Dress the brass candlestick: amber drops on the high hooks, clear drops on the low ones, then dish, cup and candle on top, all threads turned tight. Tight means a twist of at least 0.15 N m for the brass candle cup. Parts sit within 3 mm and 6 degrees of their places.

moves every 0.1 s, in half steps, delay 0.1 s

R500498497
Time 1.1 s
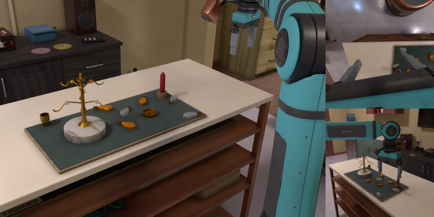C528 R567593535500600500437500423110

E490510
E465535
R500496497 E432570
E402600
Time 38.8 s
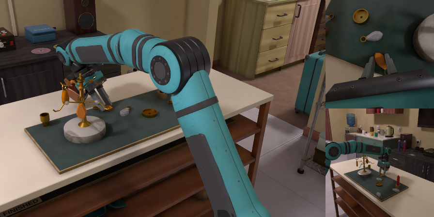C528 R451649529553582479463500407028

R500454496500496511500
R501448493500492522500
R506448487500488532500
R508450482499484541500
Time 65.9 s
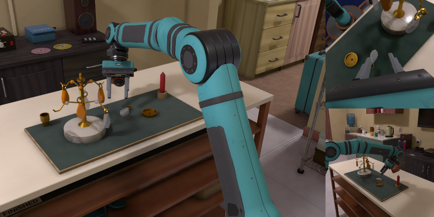C528 R462639528502580441400499495049

hold
R504506494
hold
hold
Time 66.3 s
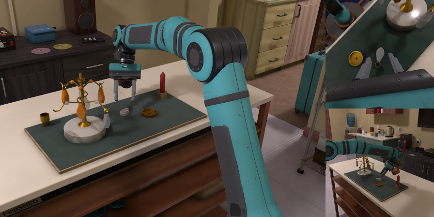C528 R467641527502582442400500496049

hold
R500506490
R501518482
R501528474
R501534472
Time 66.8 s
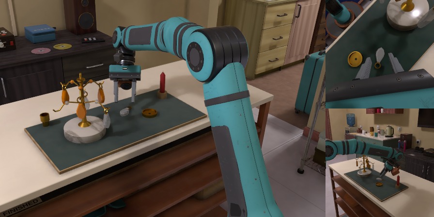C528 R467643526503582443400500496049

R503534472500502500500
R503532474
R503522482
hold
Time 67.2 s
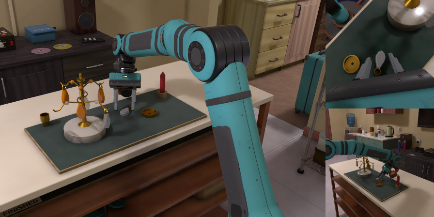C528 R467649522502582442400500496049

hold
R500498498502500500476
hold
hold
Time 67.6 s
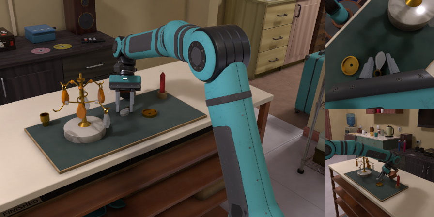C528 R467650521502582443400500497029

hold
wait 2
R500482498
R498466496502500500500
R488444494510504496500
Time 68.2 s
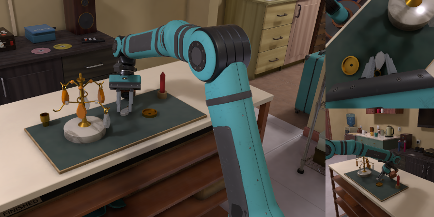C528 R467649522502582443400500497028

R476428487520510495500
R455412479530514491500
R436400469534516489500
R422396463534516488500
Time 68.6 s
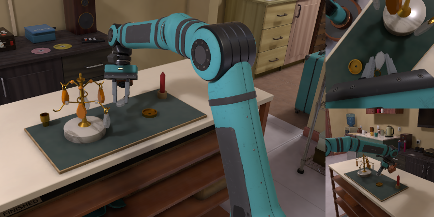C528 R463638520502588452400504502028

R415394461534516487500
R414396459531516486500
R412396457531516485500
R411398455529516485500
